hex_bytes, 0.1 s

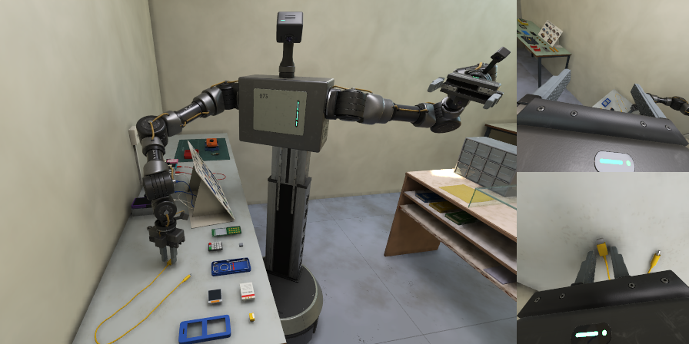R -305 673 727, -2 100 -7, 95 0 -31, 28. L 478 84 647, -72 11 -68, -69 -20 70, 110. Base. Camera 696, 1 41 91, 100 -2 0

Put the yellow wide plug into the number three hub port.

80980E81A800800800BF6800800800800800800000800800800
